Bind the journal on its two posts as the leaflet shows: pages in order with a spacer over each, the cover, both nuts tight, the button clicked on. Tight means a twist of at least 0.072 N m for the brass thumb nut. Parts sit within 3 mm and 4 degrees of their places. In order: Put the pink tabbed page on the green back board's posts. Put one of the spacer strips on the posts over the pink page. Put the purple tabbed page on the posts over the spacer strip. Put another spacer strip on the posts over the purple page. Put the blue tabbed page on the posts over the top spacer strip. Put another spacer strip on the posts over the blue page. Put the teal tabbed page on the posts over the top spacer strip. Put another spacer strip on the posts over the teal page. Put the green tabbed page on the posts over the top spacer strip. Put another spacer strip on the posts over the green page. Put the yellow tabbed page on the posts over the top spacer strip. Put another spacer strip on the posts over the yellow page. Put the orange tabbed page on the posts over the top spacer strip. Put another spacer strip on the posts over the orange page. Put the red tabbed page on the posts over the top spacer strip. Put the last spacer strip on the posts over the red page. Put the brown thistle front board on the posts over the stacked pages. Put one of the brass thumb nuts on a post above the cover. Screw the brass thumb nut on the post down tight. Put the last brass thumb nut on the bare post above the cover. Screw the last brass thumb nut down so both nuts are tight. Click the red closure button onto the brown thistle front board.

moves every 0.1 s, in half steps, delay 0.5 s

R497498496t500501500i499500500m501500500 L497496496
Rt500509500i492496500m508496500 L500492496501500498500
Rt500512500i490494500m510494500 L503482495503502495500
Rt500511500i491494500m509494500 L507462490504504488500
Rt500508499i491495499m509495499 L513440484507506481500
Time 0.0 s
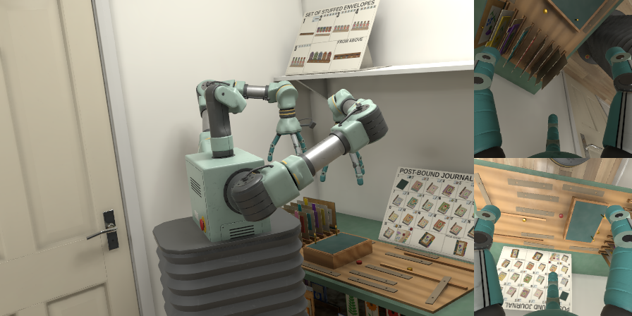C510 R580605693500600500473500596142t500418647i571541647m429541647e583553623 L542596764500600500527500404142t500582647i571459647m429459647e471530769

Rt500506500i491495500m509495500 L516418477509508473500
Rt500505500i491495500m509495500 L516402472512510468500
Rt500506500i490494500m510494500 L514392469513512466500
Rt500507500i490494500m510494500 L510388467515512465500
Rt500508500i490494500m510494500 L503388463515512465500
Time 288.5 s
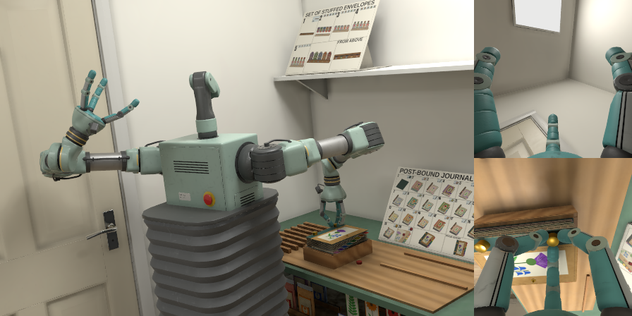C510 R576662756500600500600500502016t500484647i513508647m486508647e598575695 L412510642564425516576564492142t500582647i571459647m429459647e346567695

R499496497500630500500m514491492
R498496499500630500500t500511495i485493492
R498498499500630500500
R498498499500630500500
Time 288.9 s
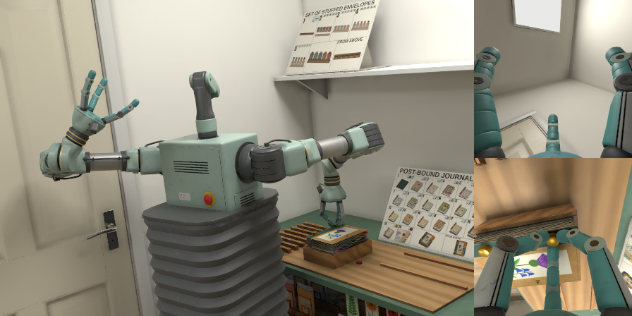C510 R576662756500600500600500492014t500485646i512507647m487508647e598576695 L412510642564425516576564492142t500582647i571459647m429459647e346567695

R499498497500630500500
R499496497500630500500i484494492m513489492
R498496499500630500500t500509495i486498493m510488493
R498496499500630500500t500507496i487501495m506487494
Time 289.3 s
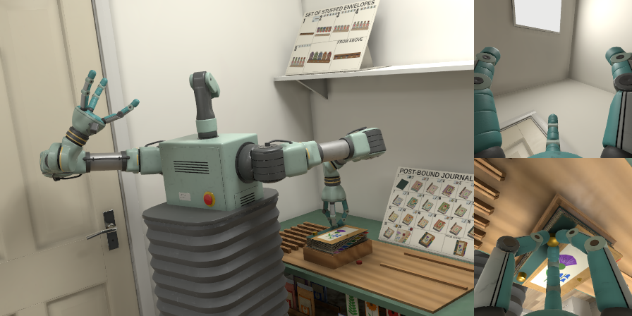C510 R576662756500600500558500419012t500486646i512506646m488508646e599580694 L412510642564425516576564492142t500582647i571459647m429459647e346567695

R498498499500630500500i487502495
R498498499500630500500t500508496m506485494
R497498501500630500500t500510495i486501494m507483493
R499498502498630499500t500512495i486499494m508482493
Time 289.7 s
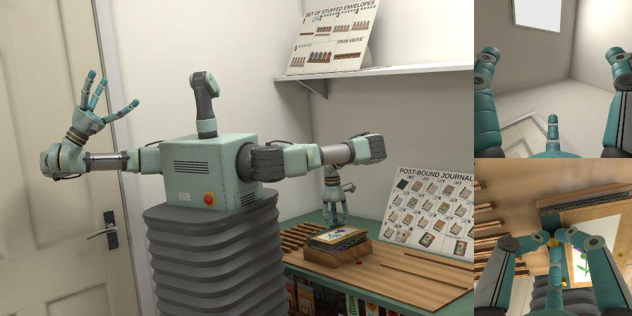C510 R576663756500600500493500400012t500486646i513504646m489510646e600584692 L412510641564425516576564492142t500582647i571459647m429459647e346567695

R499498502498630499500i486498493m509481491
R500498500498630499500
R498498499500630500500i484494492m513489492
R496498498500630500500i483495491m514499494e493544492
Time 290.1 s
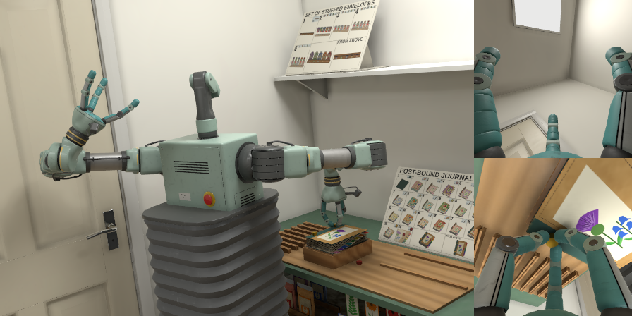C510 R576662755500600500418500442012t500485646i511505645m490511646e600589691 L412510641564425516576564492142t500582647i571459647m429459647e346567695

R495498502501630498500i483494491m512507498
R495498504501622498500i482494490m511508498
R496500507501588498500i483495491m512508498
R497500505500546500500t500504498i487496494m507501498
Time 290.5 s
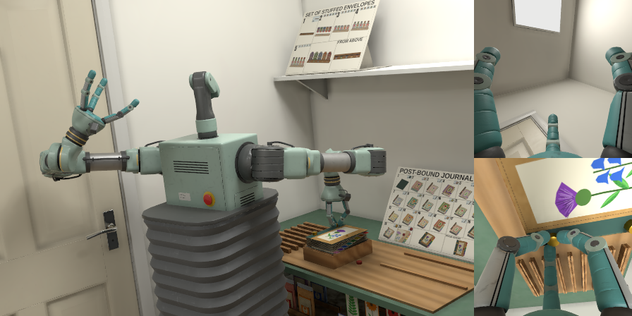C510 R576662756500600499402500518012t500487646i513507646m486499645e599594690 L412510642564425516576564492142t500582647i571459647m429459647e346567695

R497498505500516500500t500500499i495500498m502500499
R497496505502506501500t500498501i500502501m498499500
R497494505t500497501i501504501m498500500
Rt500497500i502505500m497502500
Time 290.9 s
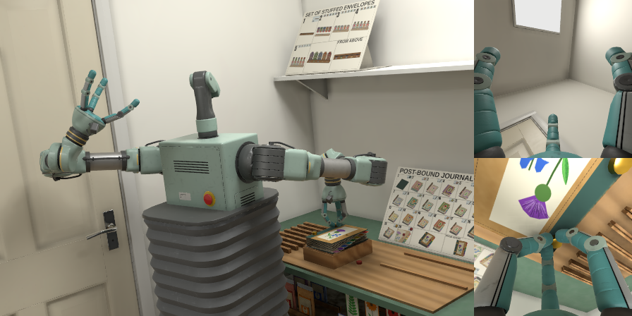C510 R577662755500600499443501582007t500492644i513504646m489497643e598601689 L412510641564425516576564492142t500582647i571459647m429459647e346567695

Rt500497499i502505499m497503500
Rm497503500
hold
Rm499501500
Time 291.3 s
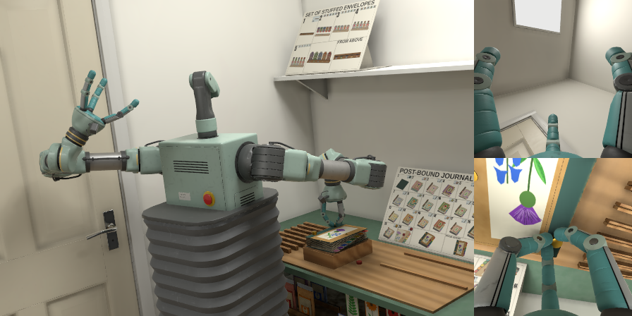C510 R576662755500600499462501592008t500491644i514502646m488497644e597603689 L412510641564425516576564492142t500582647i571459647m429459647e346567695

hold
R499498497501476498500t500502499i499500500
R498498499501432498500
R498498499500392500500t500502499
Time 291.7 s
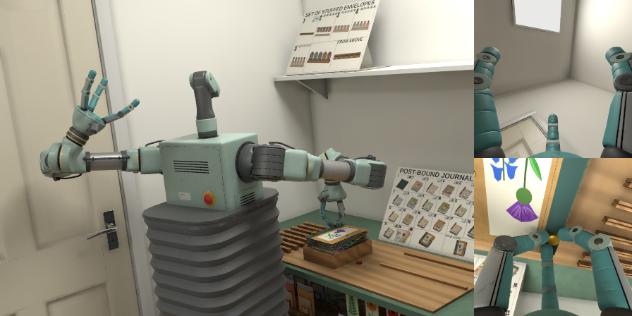C510 R576662756499600500463500593017t500484645i517507646m484498644e597603689 L412510642564425516576564492142t500582647i571459647m429459647e346567695

R498496499500370500500
R500496500500366500500
R498496499500366500500t500502499
R498500499500390500500t500496502i497500501m504508503
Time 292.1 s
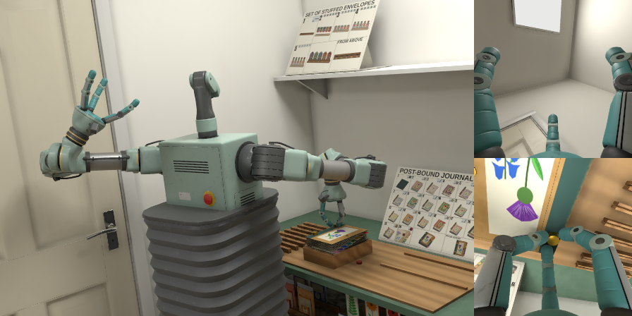C510 R576662756500600500456500590018t500485645i517508646m483499644e597603689 L412510641564425516576564492142t500582647i571459647m429459647e346567695

R498502499500430500500t500495502
R499502497500468500500i496500501m504506502
R499500497500488500500t500498501i496498500m500503500
R499498497500516500500t500502499i496498498m504499498
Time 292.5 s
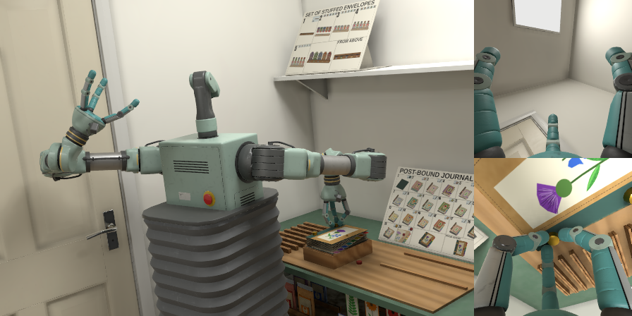C510 R576662756500600500406500534017t500485644i517508646m483499644e599597690 L412510641564425516576564492142t500582647i571459647m429459647e346567695

R499498497500556500500t500508497i490494494m511494494
R499498497500592500500t500514494i484491489m518490490
R501498498501610498500t500512494i483491489m518490489
R501496498501616498500t500509496i485494492m514490492
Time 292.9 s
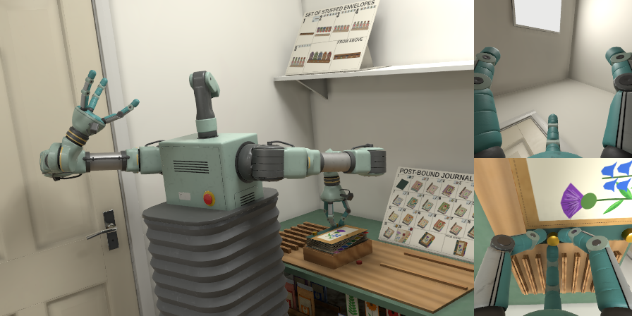C510 R576662756500600500400500493018t500481646i514508647m486507647e599594691 L412510642564425516576564492142t500582647i571459647m429459647e346567695

R501496498500616500500t500506497i487498494m509489494
R499496497500616500500t500507497i485498493m508487493
R501496498500614500500i485500494m508486493
R501498498500594500500t500509496i484500493m509483492
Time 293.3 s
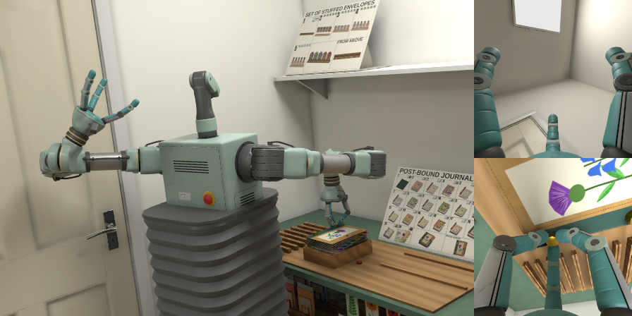C510 R576663756500600500404500527012t500485645i513505645m489509645e599596690 L412510642564425516576564492142t500582647i571459647m429459647e346567695

R503498499500560500500t500511494i484498492m510482490
R504498497500528500500t500506497i493499496m506493496
R504496497500510500500t500501500i502499500m499500500
R503494495500504500500t500499500i504499501m497501501
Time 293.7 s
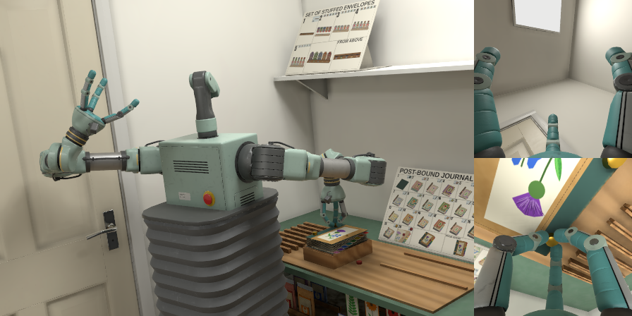C510 R576662756500600500444500583012t500484645i512503645m492511645e598601690 L412510642564425516576564492142t500582647i571459647m429459647e346567695

R502494496t500498500i503499501m496500501
Ri501499500
hold
Rt500502500i500498499
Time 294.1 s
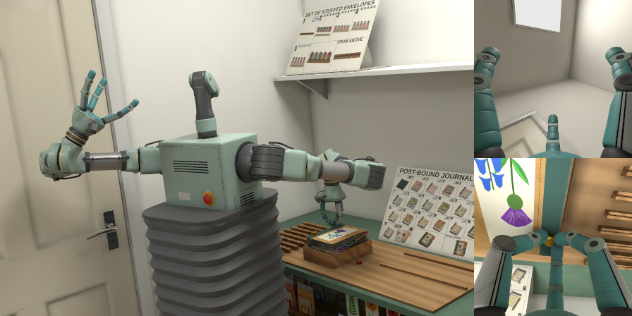C510 R576662756500600499477500597011t500483645i509506644m494511645e597604690 L411510642564425516576564492142t500582647i571459647m429459647e346567695

Rt500502500
R499488497t500498500i503500499m497502500
R499472497i503500499
R496464495501492498500
R489470490501480498500t500498500i503504501m494500500
R478484482500454500500t500500501i501503502m496497501
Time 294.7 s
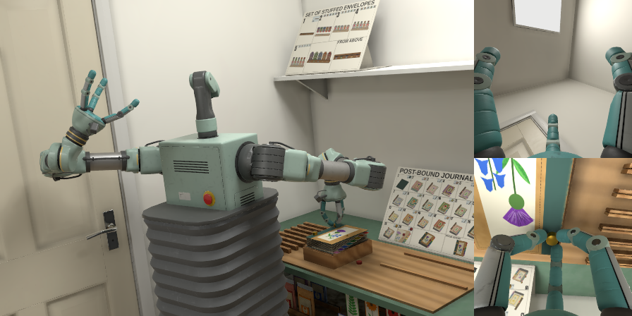C510 R576662756500600499478500598017t500482645i514506645m490512646e597604689 L412510642564425516576564492142t500582647i571459647m429459647e346567695

R468494475500426500500i501503502m496497501
R459498470500400500500i500502501
R455502466500382500500
R454500463500372500500
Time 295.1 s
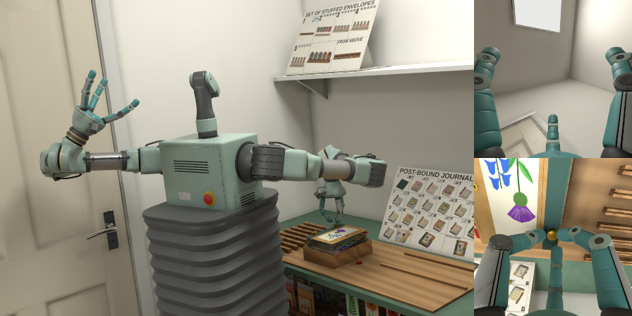C510 R576658756500600500476500597021t500480645i517506644m488514646e598602689 L412510642564425516576564492142t500582647i571459647m429459647e346567695

R452502462499368502500
R454502463501368503500
R452502462499368502500
R456500464502372501500
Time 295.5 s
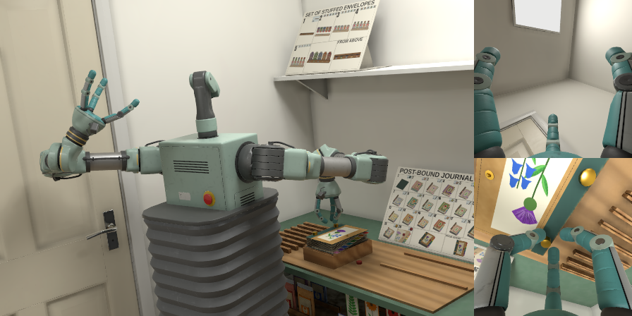C510 R570657752500600500435500576024t500480646i518509646m483511647e599599688 L412510642564425516576564492142t500582647i571459647m429459647e346567695

R458500468500382500500
R466500474500404500500
R476500481500432500500
R484498487500460500500
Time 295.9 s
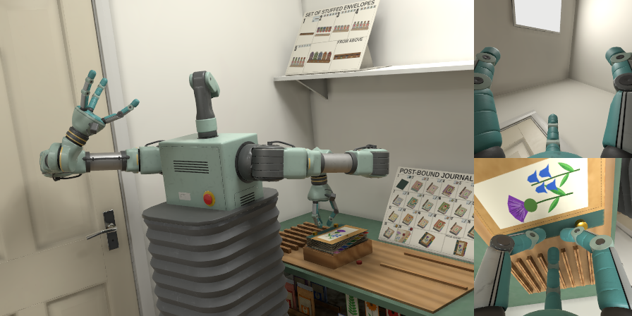C510 R562658745500600500400500506024t500480646i517510646m483511647e600594687 L412510641564425516576564492142t500582647i571459647m429459647e346567695

hold
hold
hold
R501498498500514500500t500501500i499500500m501499500
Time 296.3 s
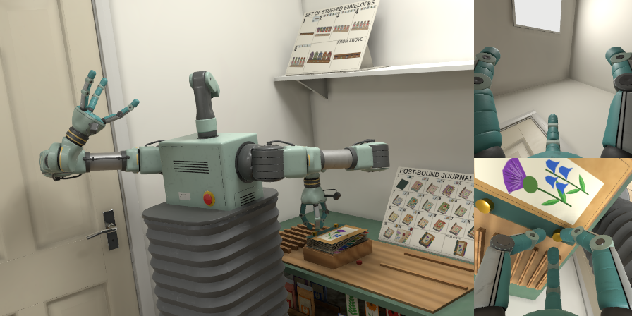C510 R556658741500600500416500446024t500480646i517510646m483511647e601590688 L412510641564425516576564492142t500582647i571459647m429459647e346567695

R501500498500526500500m500499500
R501506498500524500500
R500512500
R498518499t500499500
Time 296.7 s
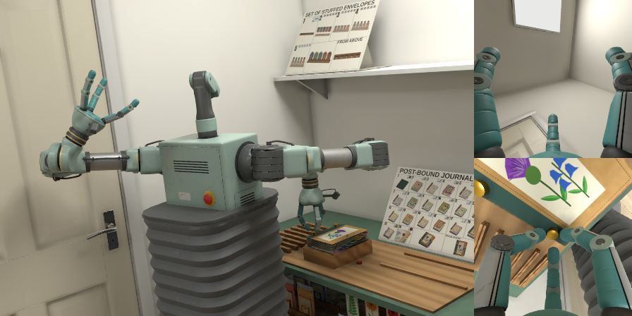C510 R554658739500600500426500432024t500480646i517510646m483511647e601588688 L412510641564425516576564492142t500582647i571459647m429459647e346567695

R498518499t500504500i497498500m504498500
R499514497500498500500i496498500
R499506497500496500500t500505500i496498500m504497500
R499502497t500505500i496498500m505497500
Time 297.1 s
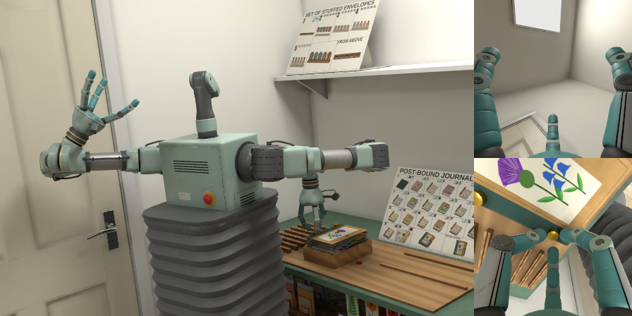C510 R554659739500600500419500441023t500481646i517510646m483510647e601590688 L412510641564425516576564492142t500582647i571459647m429459647e346567695

R499500497500502500500t500499500i501500500m502499500
R499500497500534500500t500505497i494496496m507496496
R499500497500574500500t500511494i487492492m514492491
R501498498500604500500t500514493i484491491m516491490
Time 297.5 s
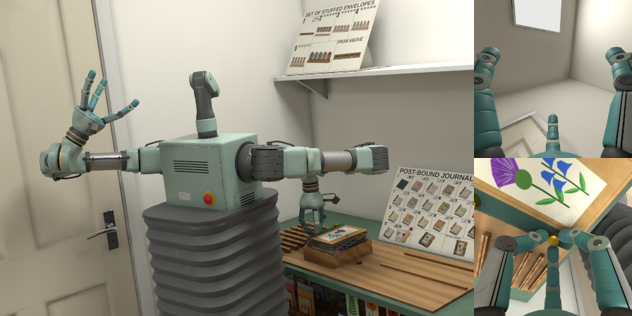C510 R554662739500600500419500441017t500484647i514508646m486508647e601592688 L412510642564425516576564492142t500582647i571459647m429459647e346567695

R501498498500614500500t500511495i487494494m511492493
R501496498500614500500t500510495i487496494m509490493
R499498497500614500500i485496493m509488493
R498498499501614498500t500510495i484498492m510486492
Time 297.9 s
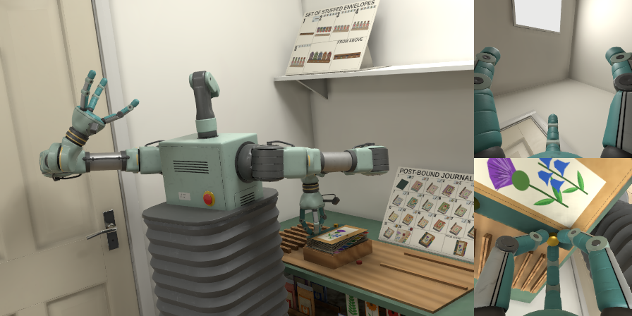C510 R554662739500600500414500449014t500485646i513507646m488507647e600593688 L411510641564425516576564492142t500582647i571459647m429459647e346567695

R498498499501608498500m510484491
R499496502501578498500t500511495i485501494m510482491
R500496500500542500500t500509496i490498495m511489493
R502496501500516500500t500503499i496500499m503495498
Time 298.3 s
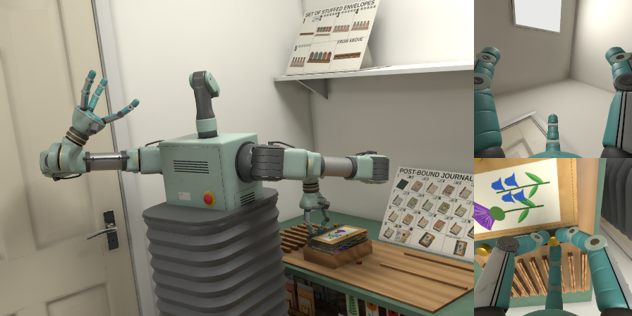C510 R554663739500600500401500514012t500486646i514504646m490510646e600599686 L412510642564425516576564492142t500582647i571459647m429459647e346567695

R500494500500508500500t500499500i500501500m499500500
R500494500t500498500i501502500m497500500
Rt500497499i502503499m496501500
hold
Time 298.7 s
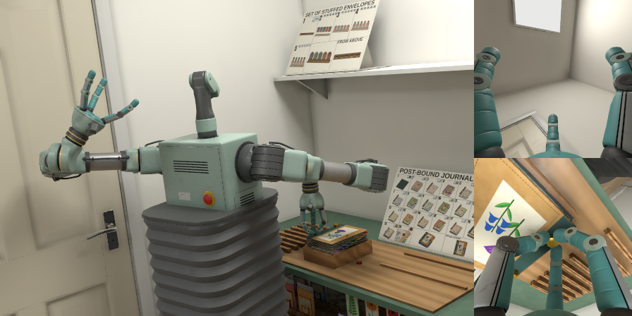C510 R554663739500600500425500566012t500486646i512502645m490512646e598606685 L411510641564425516576564492142t500582647i571459647m429459647e346567695

hold
Rt500499500m499500500
R499494497t500496501i503503501m496501500
R499480497t500495501i503505501m494499500
